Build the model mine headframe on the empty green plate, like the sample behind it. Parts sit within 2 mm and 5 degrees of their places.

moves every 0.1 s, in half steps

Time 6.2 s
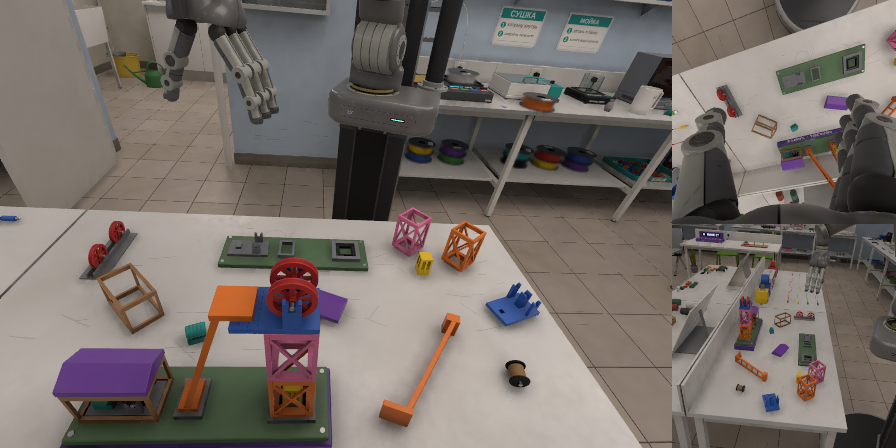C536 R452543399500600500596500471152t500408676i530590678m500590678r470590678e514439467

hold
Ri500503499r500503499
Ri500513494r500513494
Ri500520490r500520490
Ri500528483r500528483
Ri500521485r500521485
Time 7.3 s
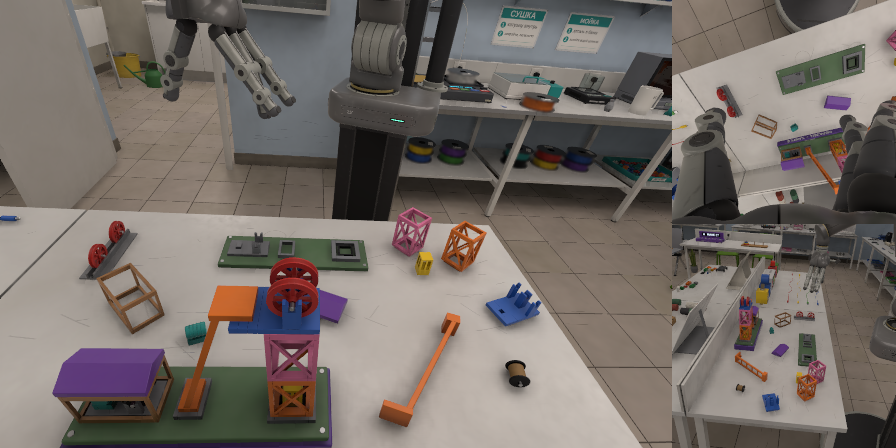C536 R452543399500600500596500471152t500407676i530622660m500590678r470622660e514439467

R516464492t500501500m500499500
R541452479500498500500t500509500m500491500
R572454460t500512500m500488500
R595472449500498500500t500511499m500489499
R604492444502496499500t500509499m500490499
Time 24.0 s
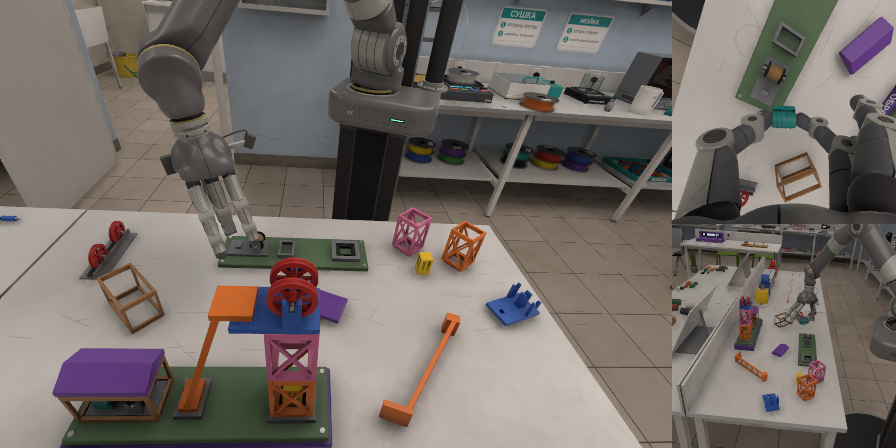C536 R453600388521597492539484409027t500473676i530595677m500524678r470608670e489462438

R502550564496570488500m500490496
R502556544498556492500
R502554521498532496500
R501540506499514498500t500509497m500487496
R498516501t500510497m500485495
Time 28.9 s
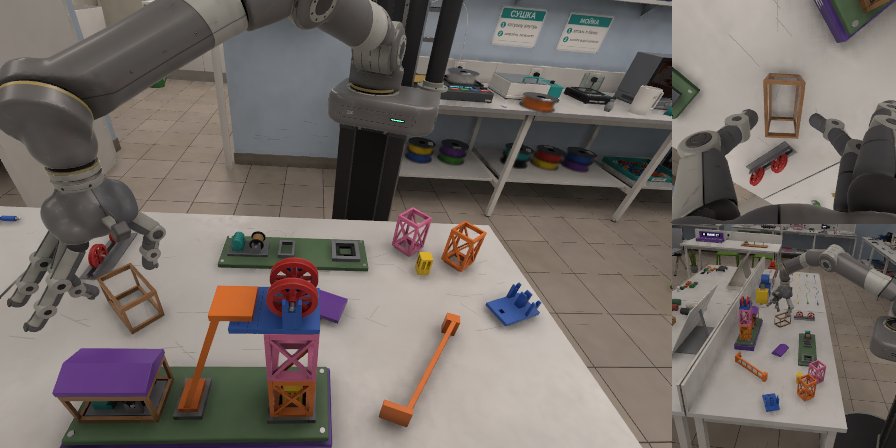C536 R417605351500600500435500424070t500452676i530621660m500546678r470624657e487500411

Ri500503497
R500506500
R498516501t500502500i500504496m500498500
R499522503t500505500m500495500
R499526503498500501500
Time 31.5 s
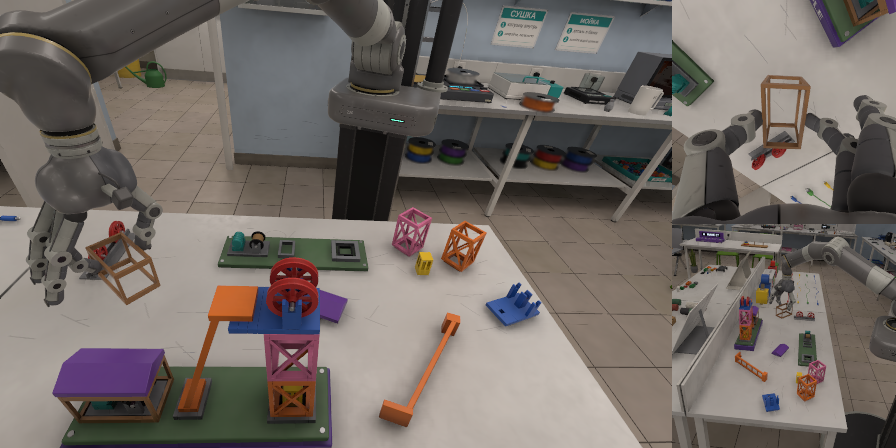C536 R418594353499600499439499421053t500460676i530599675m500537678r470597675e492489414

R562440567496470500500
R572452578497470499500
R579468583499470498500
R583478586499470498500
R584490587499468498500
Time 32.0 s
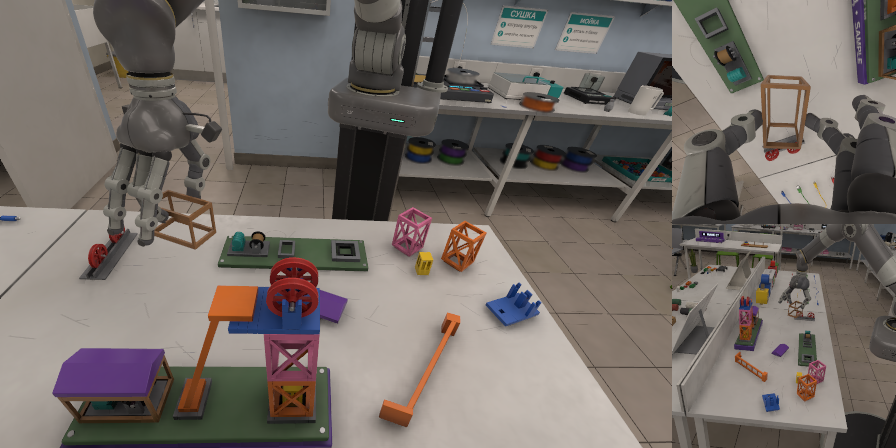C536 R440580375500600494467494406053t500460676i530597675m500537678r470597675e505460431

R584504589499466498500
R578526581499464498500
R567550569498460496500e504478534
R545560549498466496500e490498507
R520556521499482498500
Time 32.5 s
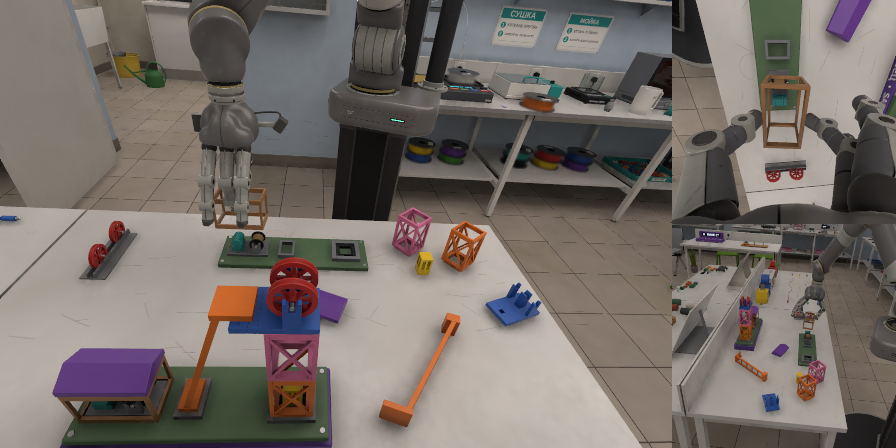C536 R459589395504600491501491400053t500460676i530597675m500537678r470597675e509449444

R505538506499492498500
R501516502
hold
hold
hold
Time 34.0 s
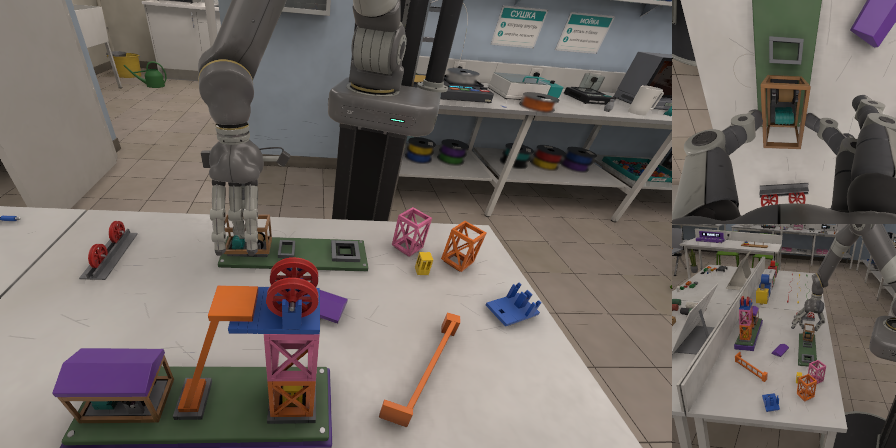C536 R460606396505599491504491400053t500460676i530597675m500537678r470597675e502457437

R503502494505500502500
R505504493510500506500
R507508492510500506500
R503508494507500505500
R499506498505500504500
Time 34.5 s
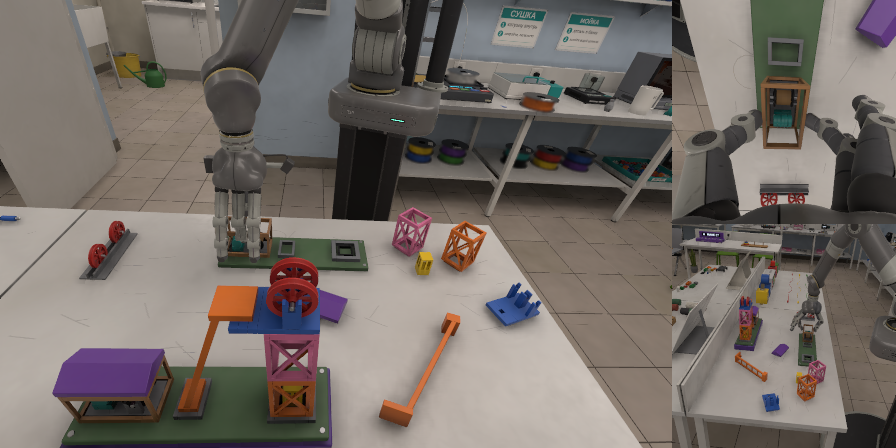C536 R461607394501600498504498400053t500460676i530597675m500537678r470597675e507459431

R500506500
R500504500
R498502501
hold
hold
R500500500t500505499i500499500m500493499
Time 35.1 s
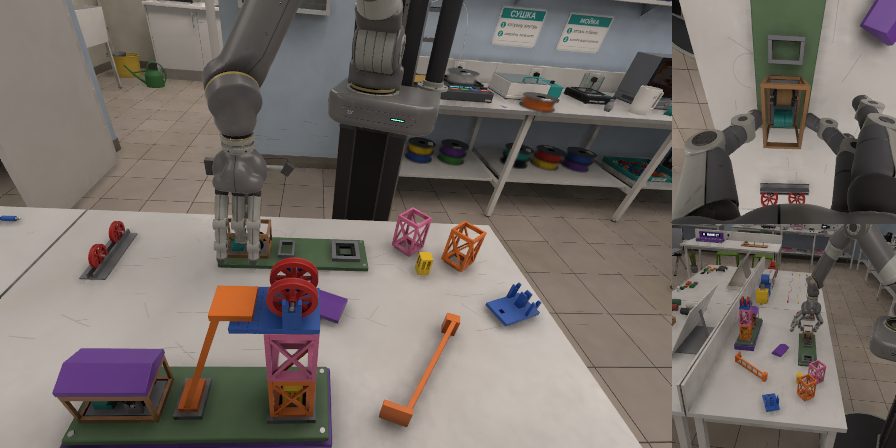C536 R460608394500600499504499400053t500460676i530597675m500537678r470597675e507460430

R500498500t500502500m500498500
Rt500499500i500501500m500501500
Rt500498500i500501500m500502500
R500498500t500496500m500503500
R500492500t500495500m500504500
R500472500500504500500t500495500i500513492m500505500r500514493
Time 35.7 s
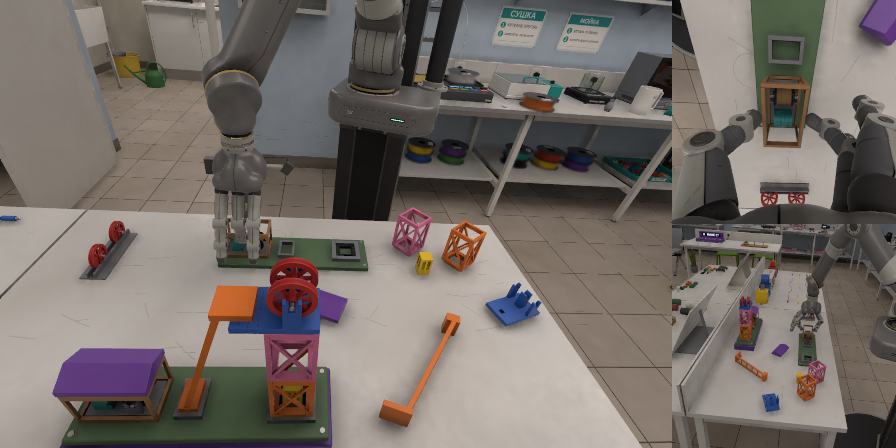C536 R460607394500600499504499400060t500457676i530598675m500541678r470597675e507459431

R504454498500512500500i500520488r500517490
R514448488500534500500t500490500i500520487m500511500r500516490
R525450478502556499500t500482500i500514490m500518500r500515489
R539462466502566499500t500477500m500522500r500512491
R549476459502568499500i500505496e565504482
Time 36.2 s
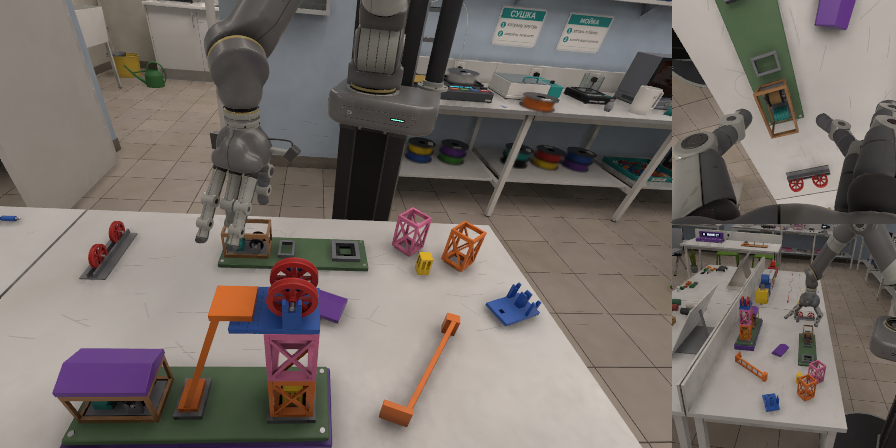C536 R466594389500600499466499406096t500440676i530621661m500559679r470621660e518454434

R557488450502570499500i500504497r500504497
R564496442500570500500
R568504440501570502500
R570512439500570500500
R570520439500570500500i500501499r500501499
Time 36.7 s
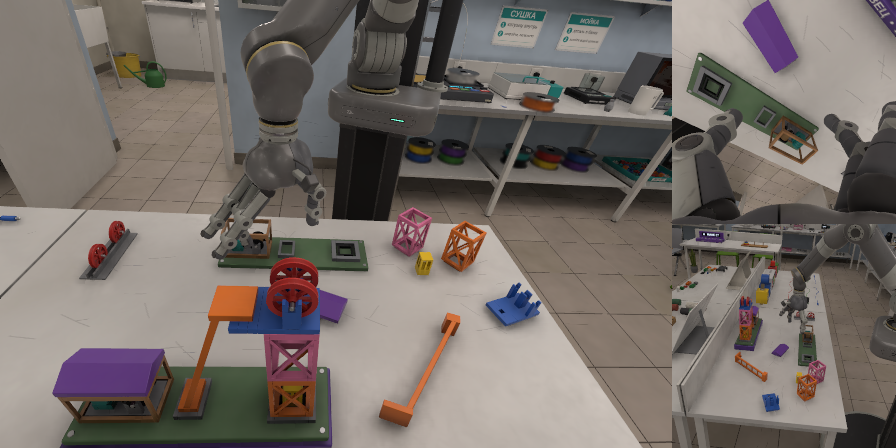C536 R484594374500600500414500449114t500430676i530624657m500567678r470623658e537460426

R564526442500570500500
R559534449500570500500r500502498
R551540455500570500500e559558465
R540550464499566498500e552562466
R531558473497560499500e538560469
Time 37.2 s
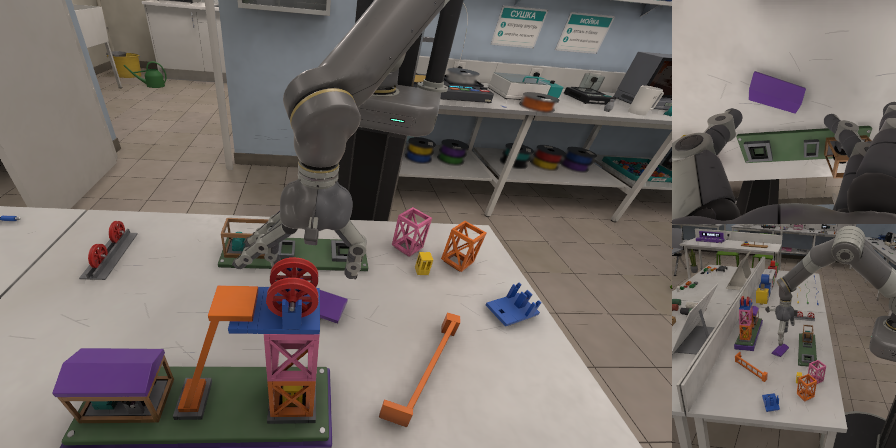C536 R499604360500600501401500515114t500430676i530625657m500567678r470623659e554476416

R515554485498540501500
R504544495498520501500
R500524500
hold
hold
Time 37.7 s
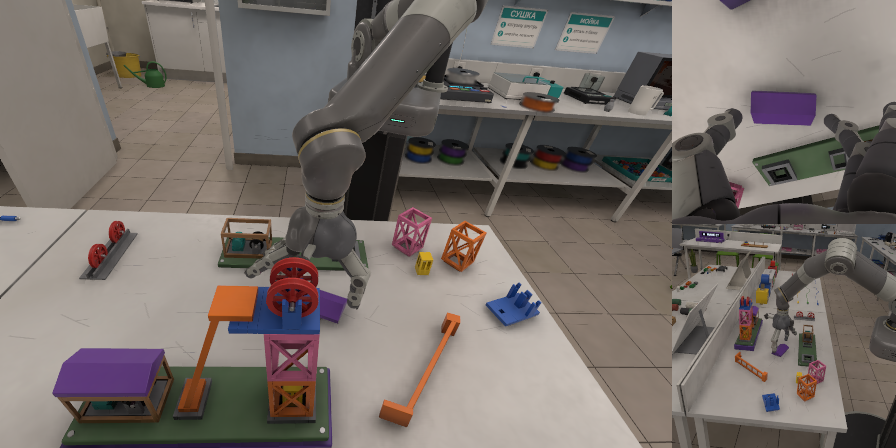C536 R501614358500600500406500534114t500430676i530625657m500567678r470623659e557483412

R500500500500500500500
hold
hold
R499506503
R499514503
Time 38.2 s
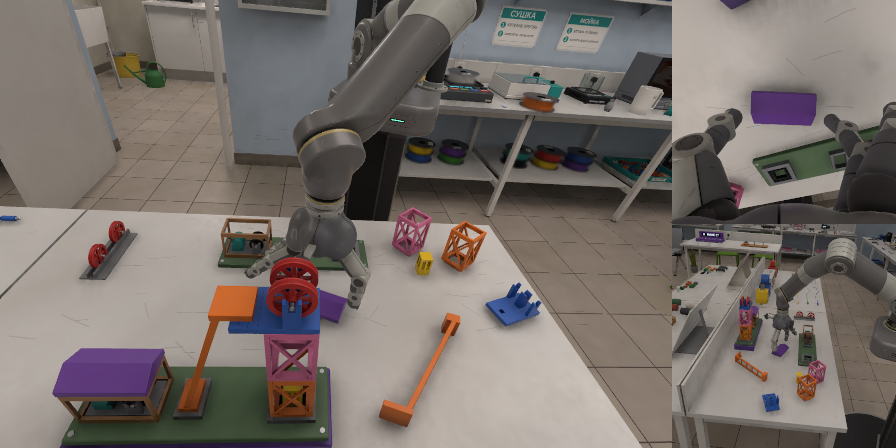C536 R501614358500600500406500534114t500430676i530625657m500567678r470623659e557484412

R501522502
R500524500t500505500m500497500r500502498
R500524500m500496500
R500522500m500496500
R501516502t500503500m500496500
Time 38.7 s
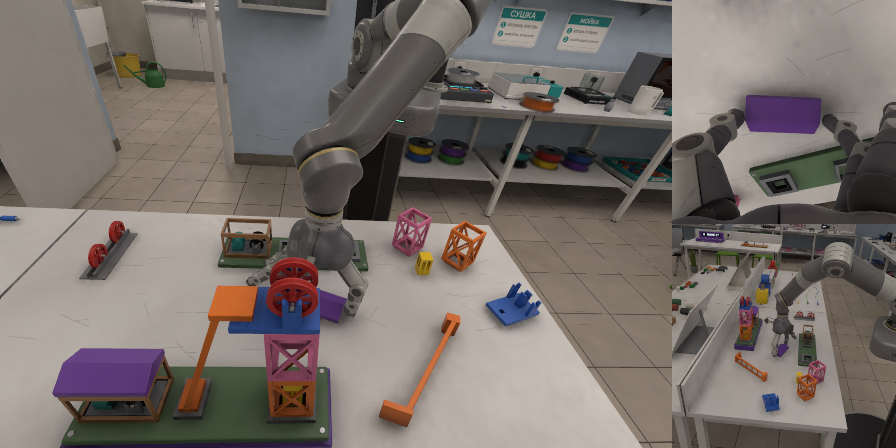C536 R501620359500600500406500534108t500433676i530625657m500565678r470622659e556487409

R500508500m500496500
R498504501t500502500m500496500
Rt500503500m500497500
Rt500504500
R500498500i500499501m500494500
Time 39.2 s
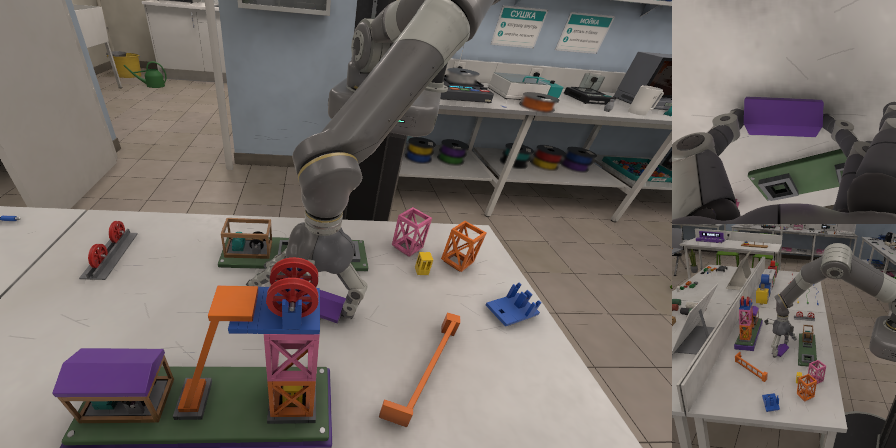C536 R501622359500600500406500534100t500437676i530625657m500560678r470622659e556488409

R500492500t500512500i500494505m500480499r500499500
R500482500t500520500i500493506m500467497r500495504
R500466500t500519500i500492506m500471497r500493506
R500456500t500517500i500492506m500476498r500494505
R500458500t500512500i500492506m500483499r500495504
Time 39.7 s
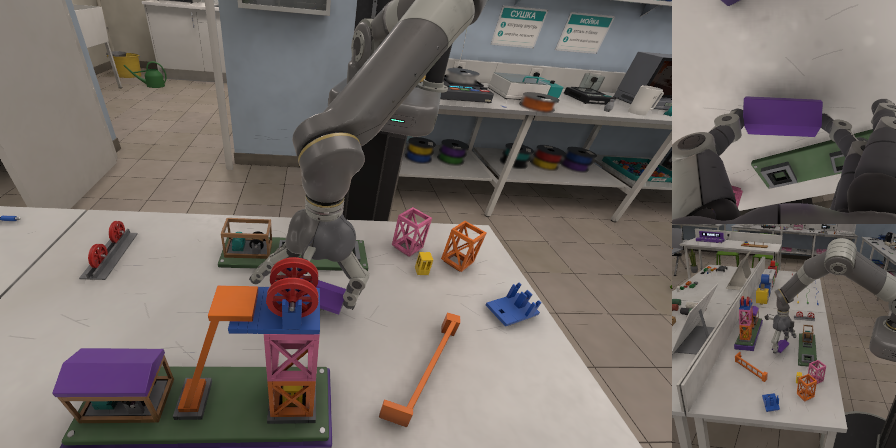C536 R501616359500600500406500534096t500437676i530616664m500557678r470614666e557484412

R500466500t500509500i500492505m500488499r500495503
R500480500t500507500i500492505m500491500r500497502
Rt500505500i500492505m500493500
Rt500504500i500493504m500495500r500499500
Rt500503500i500499500m500496500r500503498
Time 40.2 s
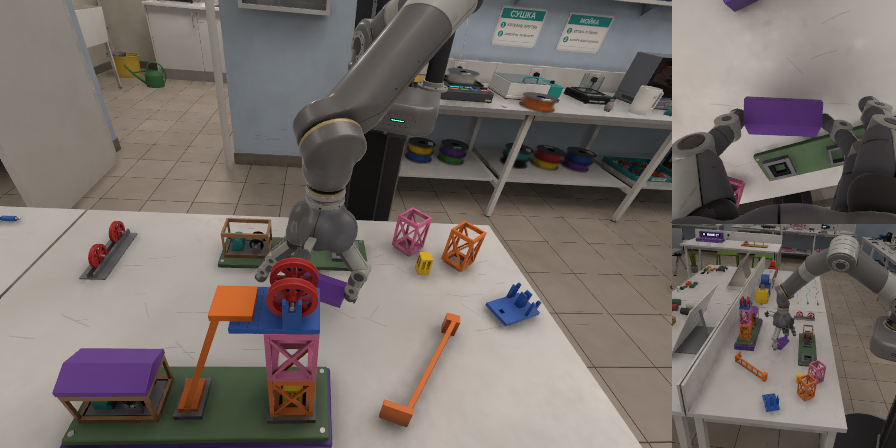C536 R501611359500600500406500534098t500437676i530604672m500558678r470608670e557481413

R499496503i500506497m500497500r500504497
R496476505500498500500i500509494m500496500r500504497
R489454510500496500500t500504500i500507496m500493500r500504497
R471438526500490500500t500505500i500501499m500491500r500499500
R451430544502486499500t500506500i500496503m500490500r500496502e478450532
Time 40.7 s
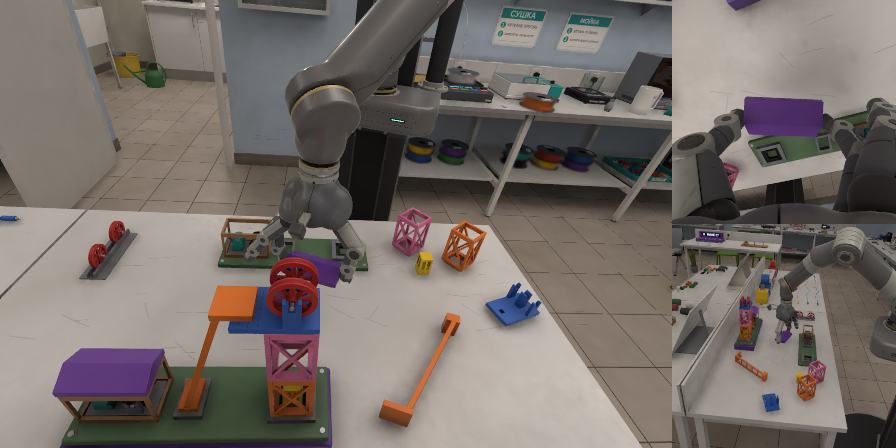C536 R497600363500600500404500529098t500437676i530611668m500558678r470612667e555474417

R435434556503484501500i500493504r500494504e468450530
R425446564503484501500i500493504m500491500r500492504e458450531
R417458570503484501500t500505500e451456528
R414470574503484501500m500492500r500496502e448464522
R416484573500484500500e446474517
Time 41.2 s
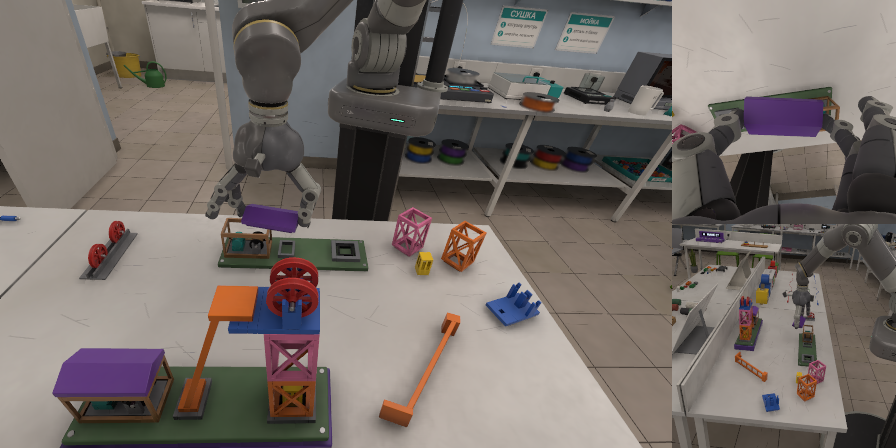C536 R475588382499600501401499513098t500437676i530603672m500558678r470603672e543462426

R418502572501482502500i500501500r500501500e442484510
R428530562503480501500i500501499r500502499e444500495
R445552546503480501500i500501499
R470556525501486502500i500501499
R489544510499492503500t500504500i500502499r500501499
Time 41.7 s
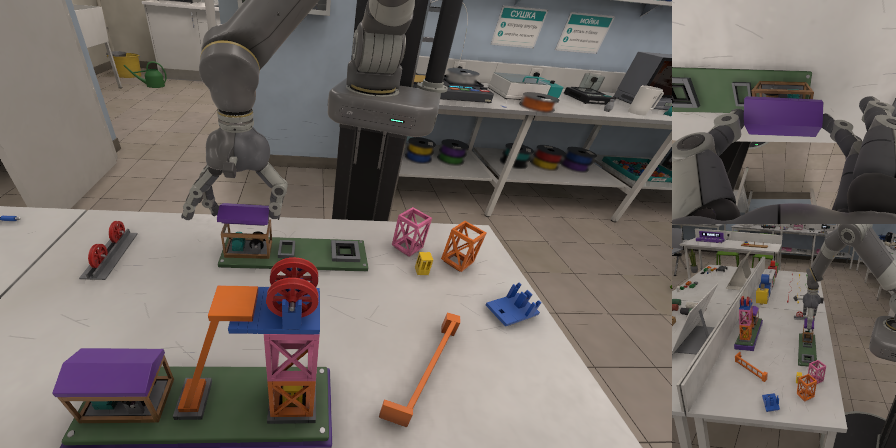C536 R460598394498600501400498497098t500437676i530605671m500558678r470605671e528462424

R500522504
hold
hold
hold
R499508498501500502500
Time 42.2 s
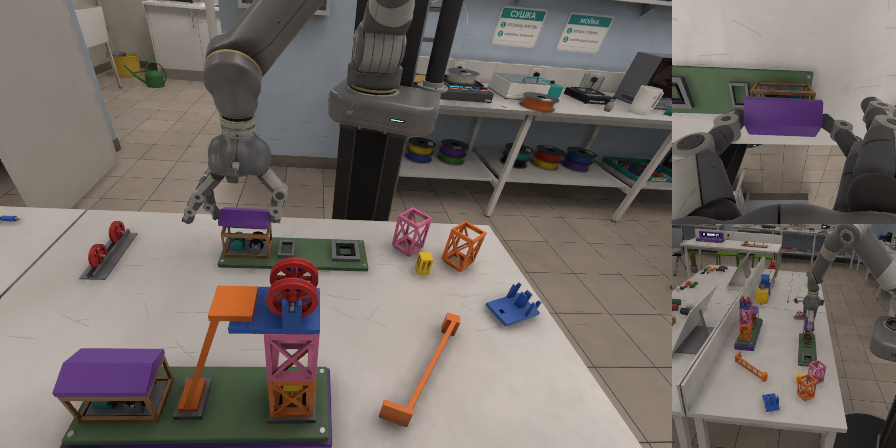C536 R460600395497600501400497496098t500437676i530606670m500558678r470605670e528463423

R500516500499500503500i500501500m500493500r500501500
R502512499
R502504499
R504500498
R504502495
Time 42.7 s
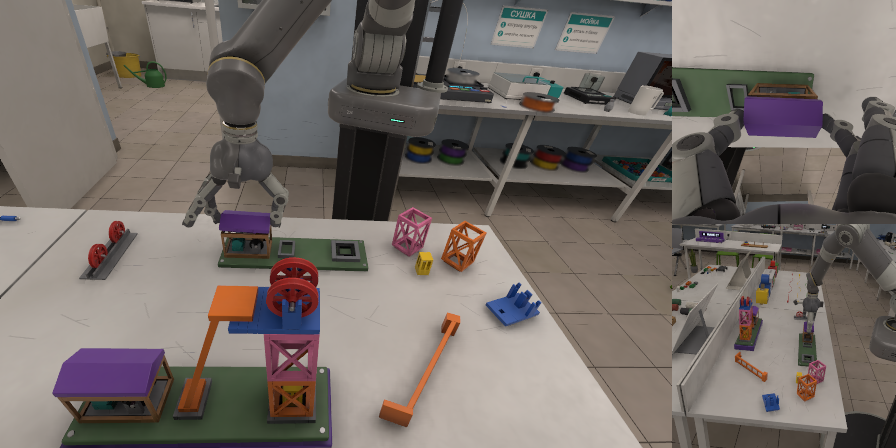C536 R461603394497600501400497496098t500437676i530607670m500558678r470606670e528464422

R504504498496498497500
R499506503491500496500
R496506505488500495500
R497506504490500494500
R497504504
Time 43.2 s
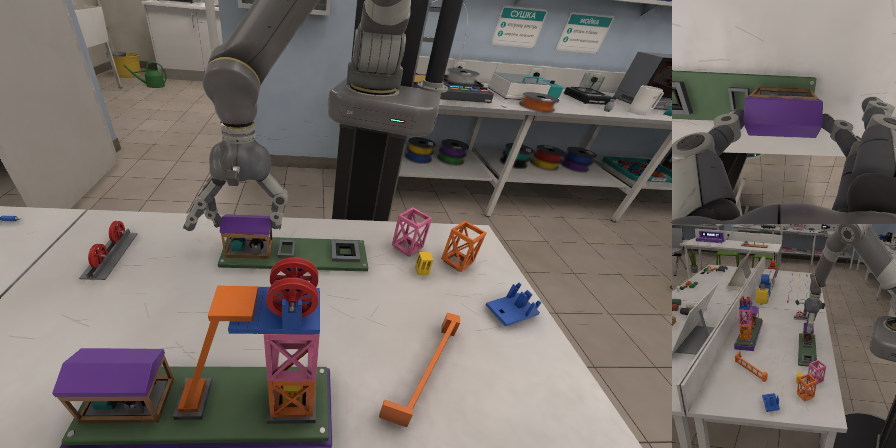C536 R460604394501600493400501496098t500437676i530607670m500558678r470606670e522462424

R497504504
hold
Ri500501499m500495500r500501499
Rt500504500i500502498r500503498
Ri500504497m500496500r500504497
Rt500502500i500503498m500497500r500503498
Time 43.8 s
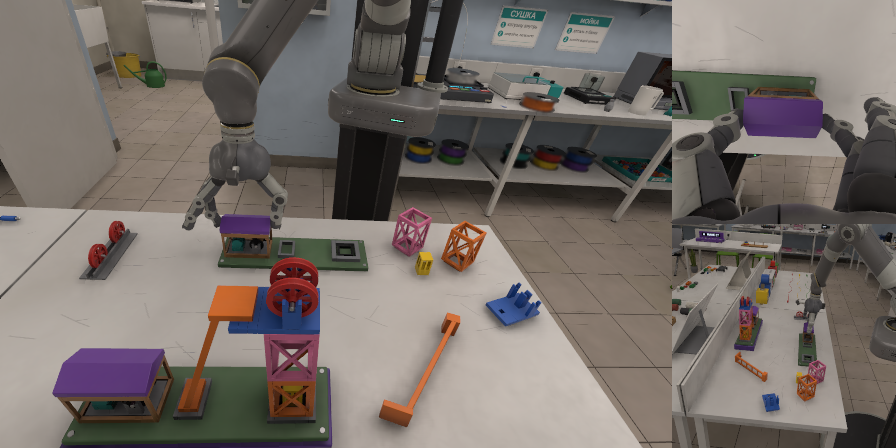C536 R460604395501600493400501496098t500437675i530609669m500558678r470609669e521462424

Rt500501500i500500501m500499500r500499501
Rt500499500i500497502m500501500r500497502
Rt500498500m500502500
R500500500t500497500i500498501m500503500
R500496500t500496500m500504500
